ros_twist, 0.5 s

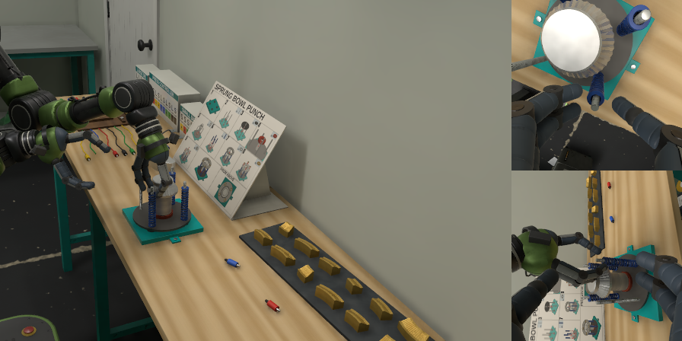R 322 -262 197, 74 -57 -35, -47 -7 -88, 80, tips 0 -49 145, 12 48 146, -12 48 146. L 449 -306 137, 2 6 -100, 35 -93 -5, 31, tips 0 25 145, 12 -23 146, -12 -23 146. Base. Camera 63 -1428 783, 47 77 -44, 87 -48 9

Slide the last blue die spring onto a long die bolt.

right_twist: {linear: {x: 0.000, y: 0.001, z: 0.000}, angular: {x: 0.00, y: 0.00, z: 0.00}}
right_gripper: {position: 0.080}
right_thumb: {thumb_x: 0.000, thumb_y: 0.000, thumb_z: 0.000}
right_index: {index_x: 0.000, index_y: 0.000, index_z: 0.000}
right_middle: {middle_x: 0.000, middle_y: 0.000, middle_z: 0.000}
left_twist: {linear: {x: 0.050, y: 0.208, z: 0.040}, angular: {x: -0.01, y: 0.00, z: 0.34}}
left_gripper: {position: 0.032}
left_thumb: {thumb_x: 0.000, thumb_y: 0.000, thumb_z: 0.000}
left_index: {index_x: 0.000, index_y: 0.000, index_z: 0.000}
left_middle: {middle_x: 0.000, middle_y: 0.000, middle_z: 0.000}
cmd_vel: {linear: {x: 0.000, y: 0.000}, angular: {z: 0.000}}
